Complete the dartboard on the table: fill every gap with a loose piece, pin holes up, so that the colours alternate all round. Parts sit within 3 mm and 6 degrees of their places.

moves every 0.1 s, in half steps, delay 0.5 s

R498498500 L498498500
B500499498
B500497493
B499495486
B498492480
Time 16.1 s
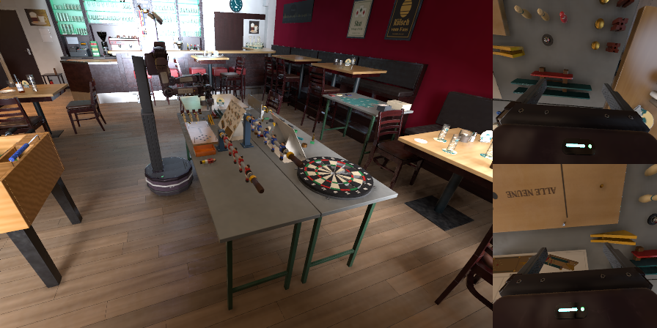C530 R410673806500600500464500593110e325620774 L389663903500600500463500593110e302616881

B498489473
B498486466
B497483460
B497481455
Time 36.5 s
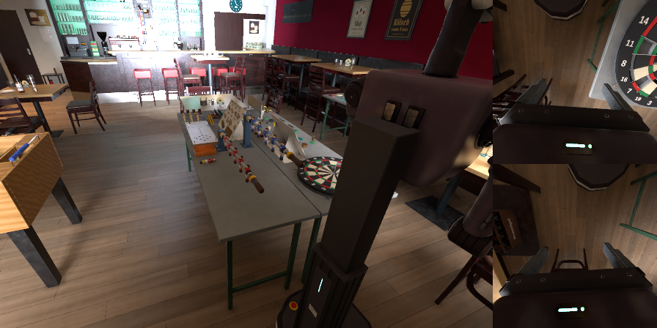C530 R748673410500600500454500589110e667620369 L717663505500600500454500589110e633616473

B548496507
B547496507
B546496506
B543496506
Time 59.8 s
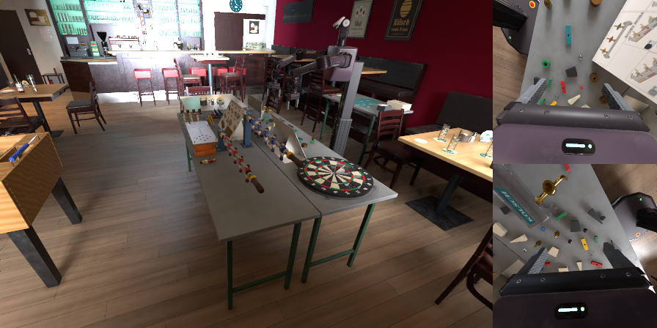C530 R570647867500600500598500480110e631549899 L602648760500600500424500435110e638549703

R504540501e496546491 L504542501e495546503
R502534500e496542491 L504536501e497540504
R502534500e496540491 L502534500e497536504
R502534500e496538491 L502532500e495534505
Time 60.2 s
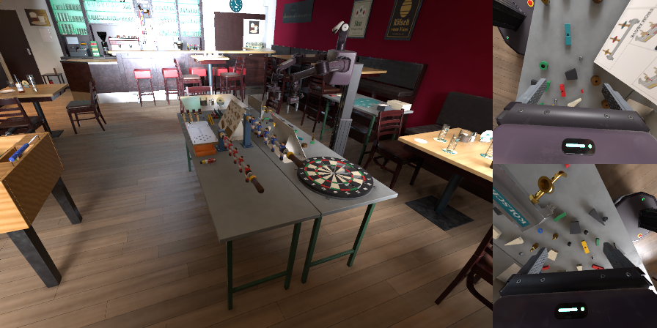C530 R570658867500600500598500480110e631559899 L601659760500600500424500435110e638558703

R504534501e497540493 L502534500e495538503
R504536501e497542493 L502538500e495542503
R504540501e496544491 L502540500e495544503
R502534498e496540491 L502534500e497536504
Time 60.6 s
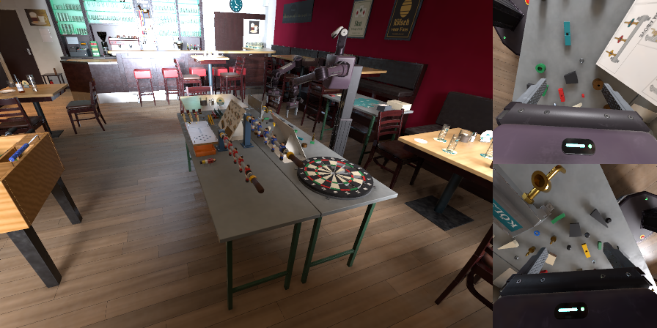C530 R570666867500600500598500480110e631568899 L602666760500600500424500435110e638567703

R502534500e496540491 L502534500e495538503
R504534501e497538493 L502534500e495538503
R504534501e497538493 L502534498e497536504
R502528500e497536493 L504528501e497532504
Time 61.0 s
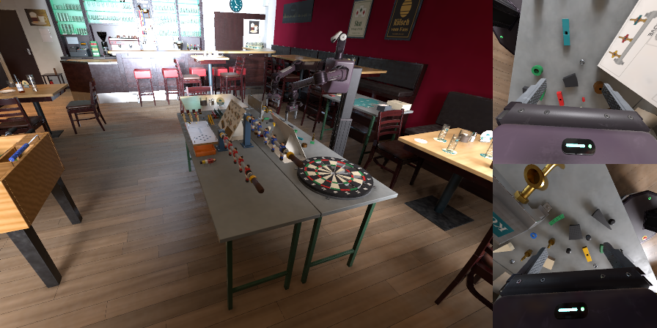C530 R570674867500600500598500480110e631576899 L602675760500600500424500435110e638576703

R502518500e497528493 L504518501e498526502
L502506500
hold
hold
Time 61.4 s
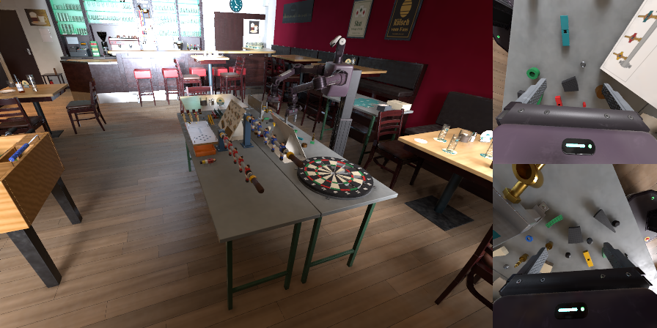C530 R570683867500600500598500480110e631584899 L601683760500600500424500435110e638583703

hold
hold
R504506501500500500460 L504500523500504500460
R504512501500500500460 L504500552500512500460
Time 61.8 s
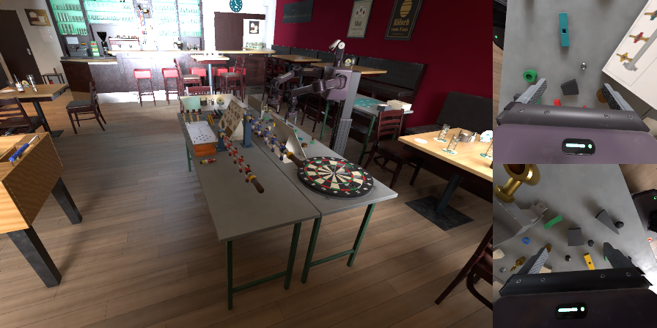C530 R570686867500600500598500480110e631587899 L601686760500600500424500435110e638586703

R504524503500500500460 L506498587500518500460
R502532502 L507498613500522500500
R502528502 L509500624500526500460e444508599
R504520501500500500463 L507500622500526500460e451504605
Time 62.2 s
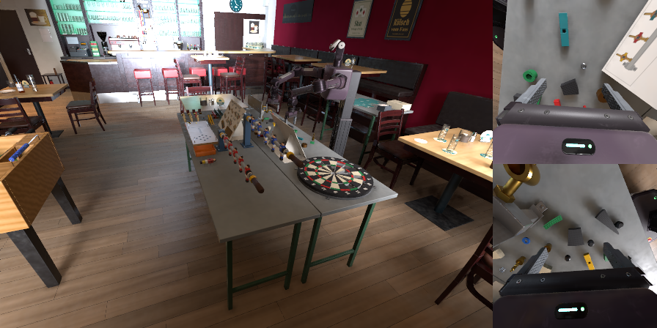C530 R570687867500600500598500480110e631587899 L602686763500600500423500437110e637587704

R504510501 L508498616500524500460e461504605
L508502604502522500470e471508598
L507520571502516500500
L504536533
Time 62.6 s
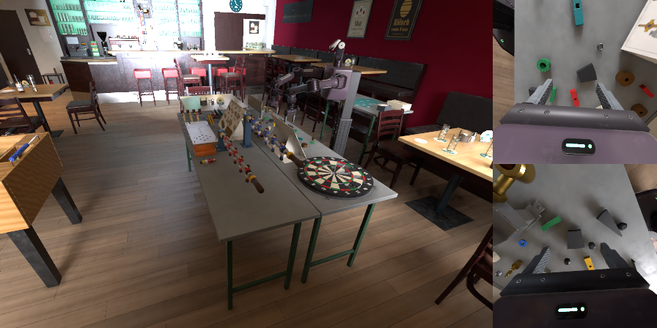C530 R570693867500600500598500480077e630591897 L603686787500600500413500451068e626588721

L502532509
L500522498
L501512496
R502498498
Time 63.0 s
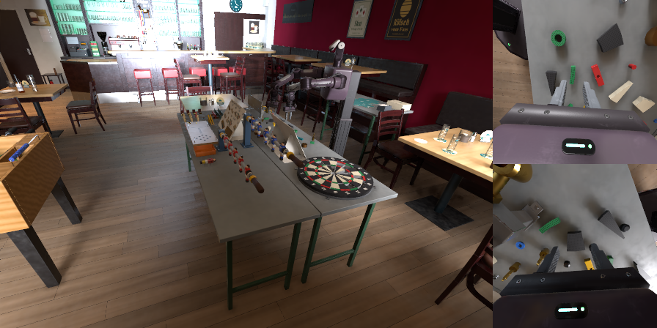C530 R570694867500600500598500480062e630592897 L604688806501600500407500464030e620590740

L502498500500502502500
hold
L502498498500500500500
hold
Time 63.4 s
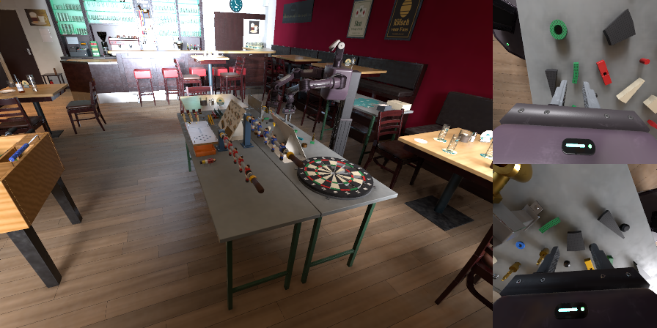C530 R570694867500600500598500480062e630592897 L604694807501600500407501464030e620593742

hold
L503498496
R503498496 L505498497
hold
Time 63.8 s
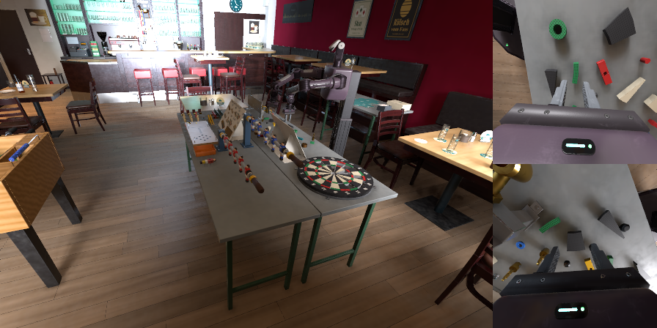C530 R570694867500600500598500480062e630592897 L604694808500600500407500464030e620593743

hold
hold
R502524490500500500503 L501526496
R499550484 L499552496
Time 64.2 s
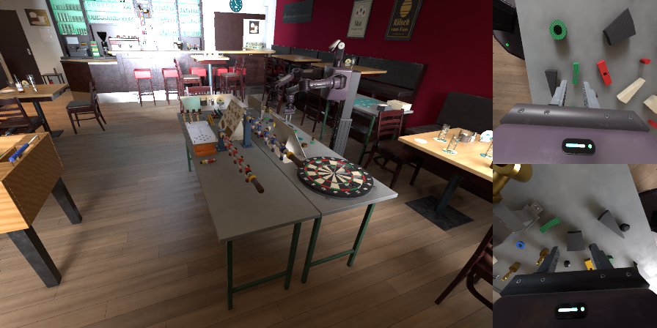C530 R570694867500600500598500480062e630592897 L604693807500600500407500464030e620593742

R501564486 L498566498502498500500
R502562492 L500564498
R503548496 L502546498
R504526499 L502526498
R504510501 L504512499
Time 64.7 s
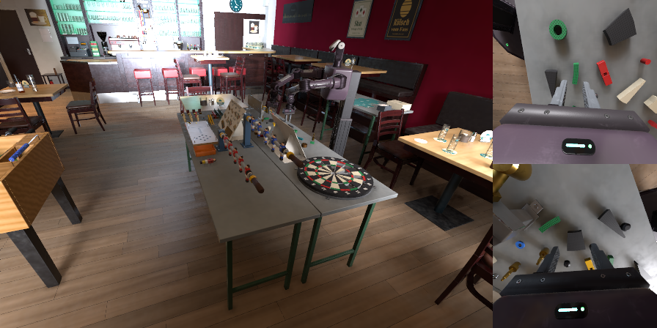C530 R570698866500600500598500480062e629595894 L604697807500600500407500464030e620596743

hold
hold
hold
R502498498500500500460 L500498498500500500470
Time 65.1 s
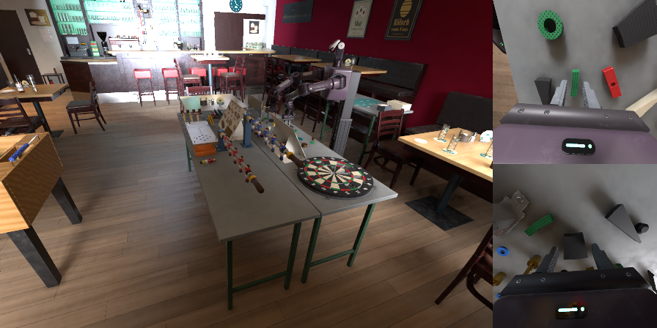C530 R569710864500600500598500480065e629602889 L603710807500600501407500464030e621603745

R502498498500500500460
R504498499500500500460
hold
R502496500500500500460
R502496500500500500490
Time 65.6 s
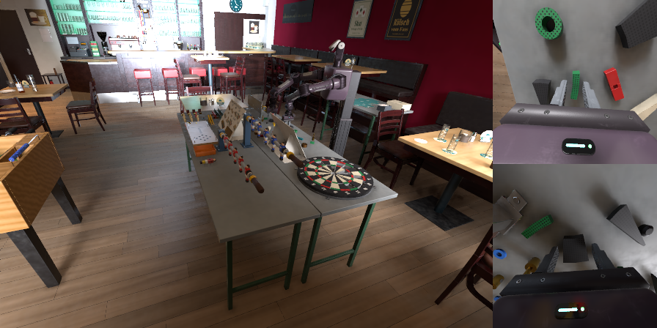C530 R569711864500600500598500480065e629602889 L603711807500600501407500464030e621603745

R502498498500500502490
R504498499500500502490
hold
hold
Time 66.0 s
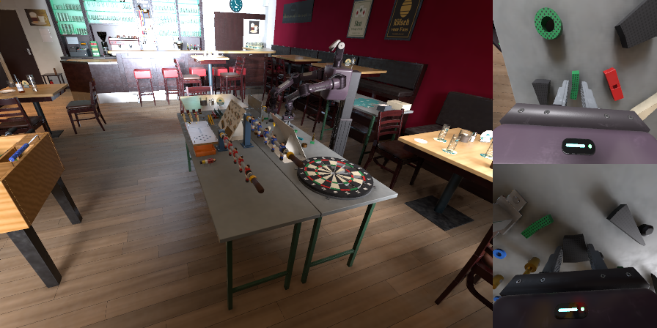C530 R570711864500600500598500480047e629602889 L603710807500600501407500464013e621603745

hold
hold
hold
R502476498 L502476498
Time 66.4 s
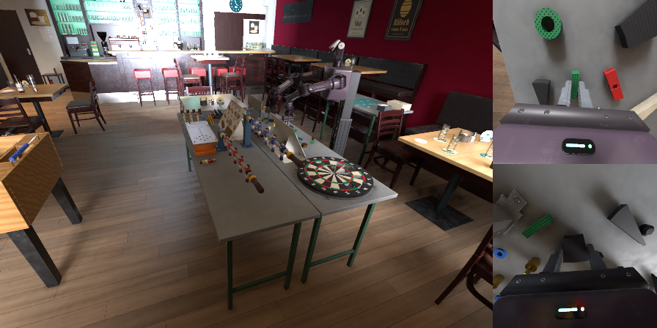C530 R570711864500600500598500480047e629602890 L603710807500600501407500464013e621603745

R502448498 L502450498e495468495
R504420501 L502422498
R505404495500496498500 L503402496500498500500
R512412480500480498500e499448506 L494392476500486500500
R518432461500460500500e495450495 L485392450498472500500e504430450
R527462436502434500500e492468478 L473394419498454500500e516406438
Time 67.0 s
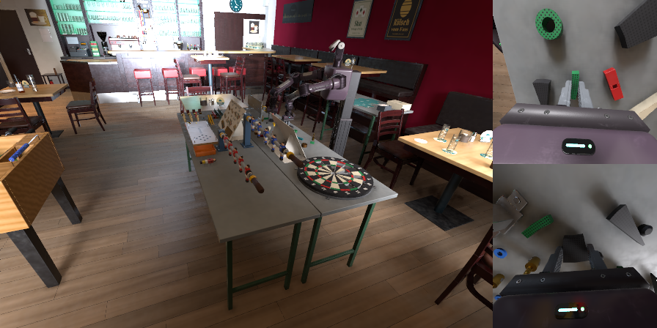C530 R569707864500600500598500480047e629599892 L603707807500600501407500464013e620600744

R535486413502414500500e483482460 L465394395500438498500e533394427
R541498406500404500500e483486452 L463392385500430498500e545404423
R541500406500402500500e484484448 L464398383500430500500e551428428
R540498408500404500500 L465424385498430500500e548448440
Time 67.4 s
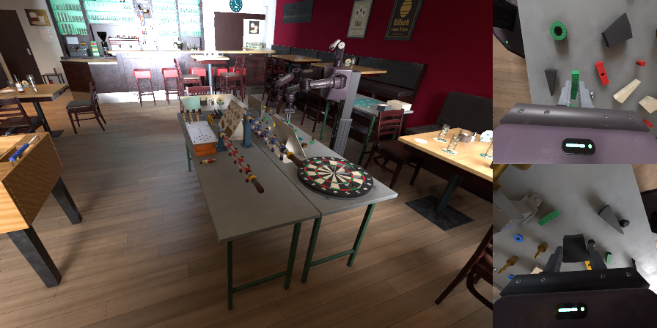C530 R571689862500600499600500491047e630587896 L602686804500600501410500457013e621586735

R540498408500404500500 L465454387498432500500e542470451
R538500410498404500500 L462478391500432500500e533496455
R535500413498408500500 L463492397500436500500e523510464
R530498430500426500500 L474500424498454500500
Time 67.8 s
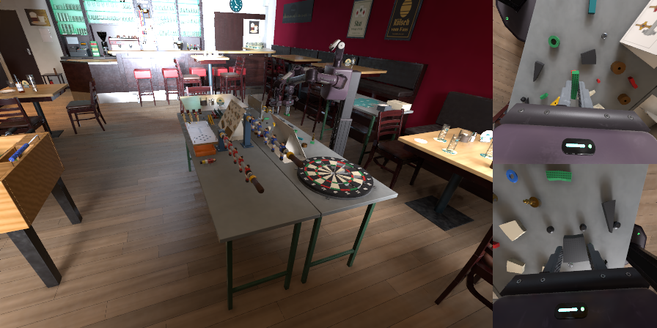C530 R578686843500600500584500554047e626583887 L594662781500600500439500420013e630566718

R523498456500448500500 L488500455498474500500
R512498480498474500500 L497498483498488502500
hold
R503498505500500500500 L503498507500500500500
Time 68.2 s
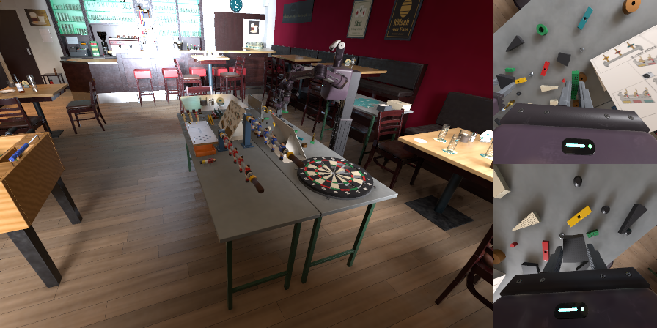C530 R586686823500600500526500597047e624579874 L586653756500600501488501401013e639563707

hold
hold
B500504505
R502498500 B500510512
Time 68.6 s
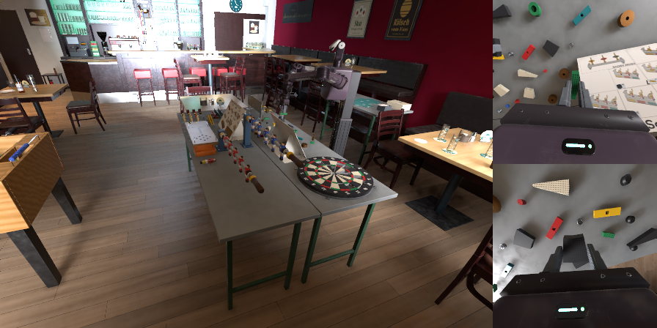C530 R590686814500600500494500600047e624577869 L583654747500600500506500400013e640564705

B500517521
B500524529
B500531537
B500537544
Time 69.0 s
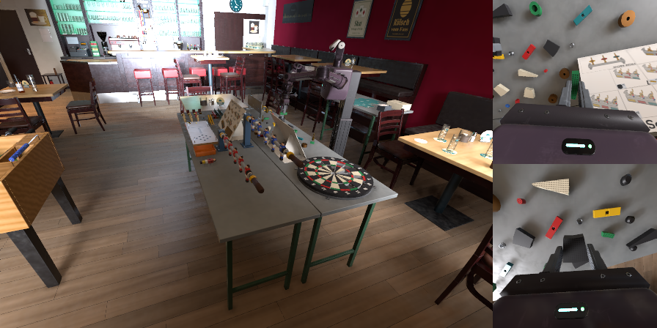C530 R590686813500600500493500600047e623577868 L583654746500600500507500400013e641564704

B500543551
B499547556
B498551561
B498554566
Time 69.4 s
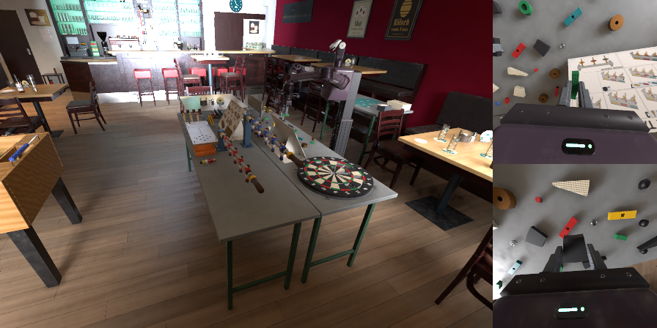C530 R589686793500600500485500599047e618577850 L588653726500600500515500401013e650564688

B498557569
B498558570
B498559571
B497559571
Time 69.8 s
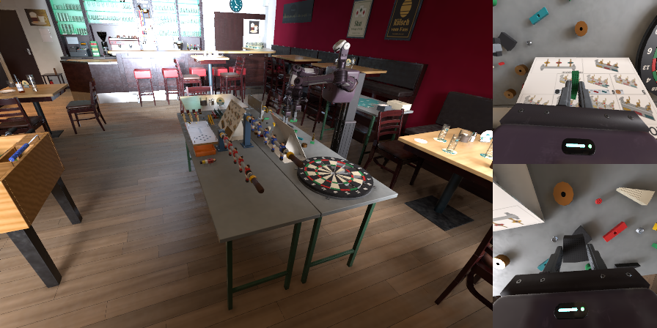C530 R594686751501600500468500595047e613577813 L604654685500600500531500405013e672564659

B497558570
B498556568
B499553565
B499550560
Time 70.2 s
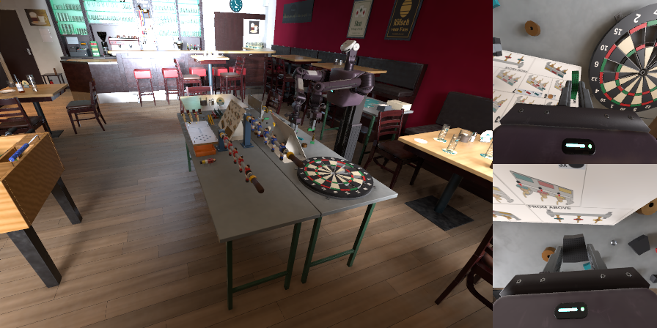C530 R607686707500600501451500587047e615577765 L630654644500600500549500413013e706564627

B499546556
B499541550
B499535543
B500530535
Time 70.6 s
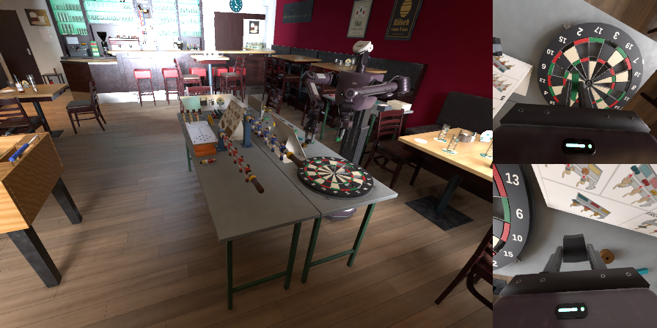C530 R633686662500600501434499575047e628577721 L669654605500600500566500425013e745564605

R499498506498500500500 B500523528
B500516520
L497498504 B500509511
hold
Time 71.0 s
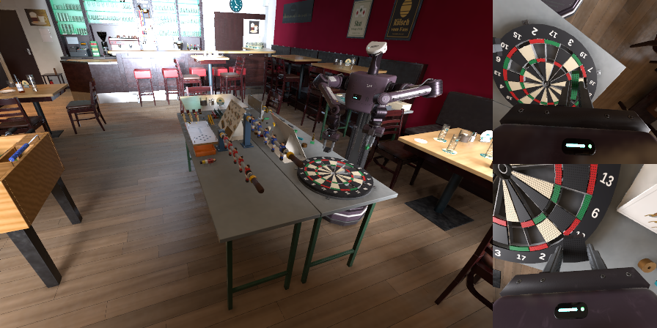C530 R658686631500600501422499563047e642577690 L703654580500600500578500437013e776564594

hold
R498522498 L478522496 B500500500
R500544490500498500500 L457550481500498500500
R502554490500496500500 L429574466500496500500
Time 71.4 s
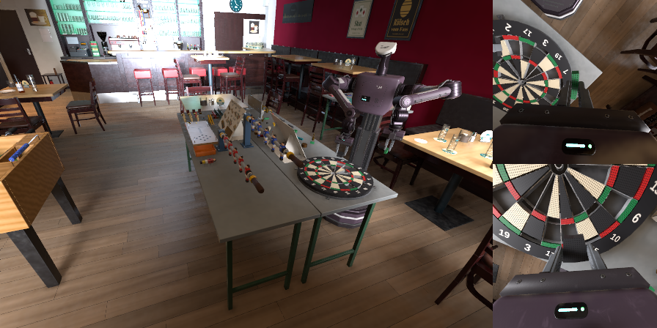C530 R673686617500600500417500556047e650577678 L721654571500600500582500443013e790564590

R501550496 L404586457500496500500
R498536502 L394592459498496500500
R497518506 L403590467e363568535
R501504506 L434586481495498503500e404576534
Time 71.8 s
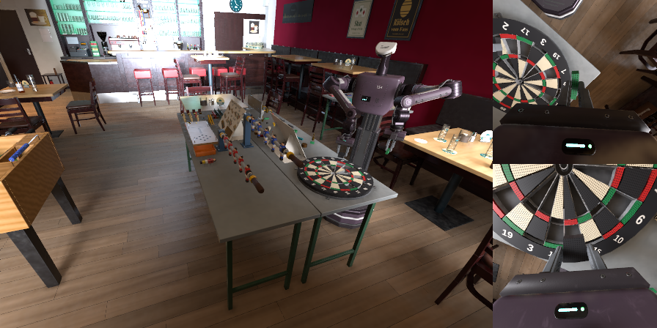C530 R672689617500600500417500556047e652581676 L717657571500600500583500444013e783567590

L469582492497498504500e440582527
L496576497
L502562498
L502542500
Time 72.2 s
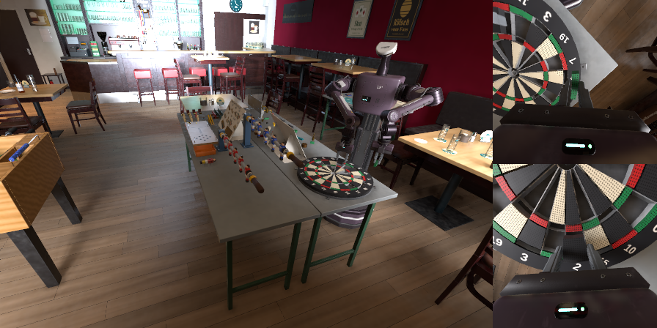C530 R672699615500600500417500555047e653586675 L697677561501600501584500446013e755580593

R499500504 L501524504
L501508506
hold
hold
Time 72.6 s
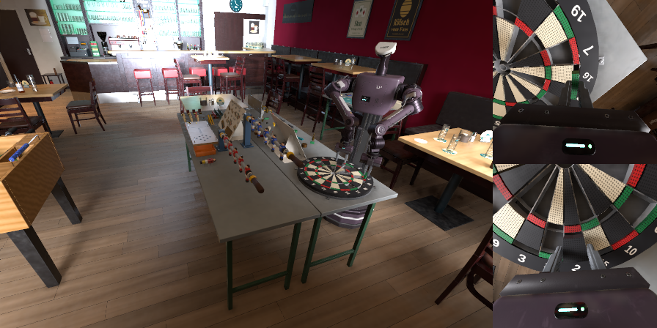C530 R672699616500600500416500555047e653586675 L691695558500600500585500447013e747594598

hold
L504498503
hold
R499498504
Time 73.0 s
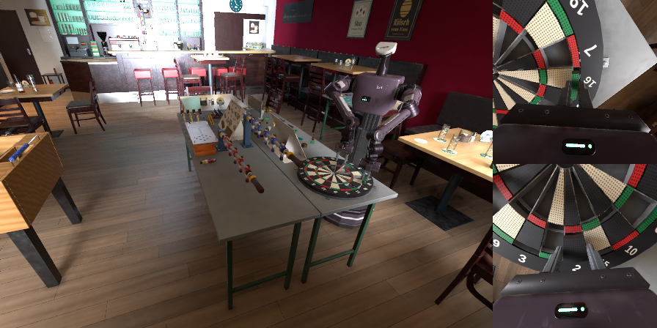C530 R672700616500600500416500555047e653587675 L691700558500600500585500447013e746596599

R497498504
hold
hold
hold
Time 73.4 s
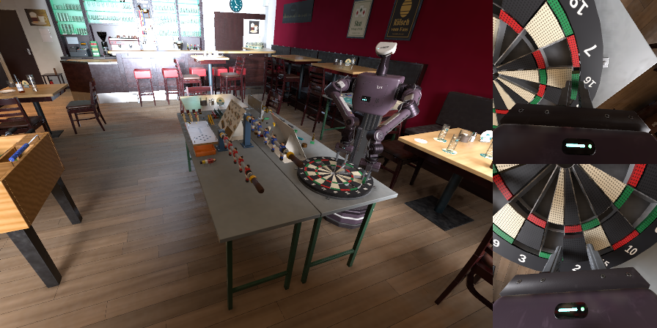C530 R672700616500600500417500555047e653587675 L691700558500600500585500447013e746596599

R504504503 L505500505
R506510501 L507506507
R504516501 L507512507
R502516502 L505516505
R500516502 L503516505
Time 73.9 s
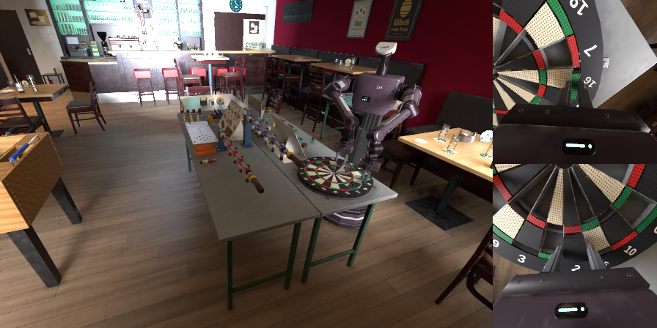C530 R672700616500600500417500555047e653586675 L691700558500600500585500447013e746596599

R500514502 L501514504
L501506504
R500500502
hold
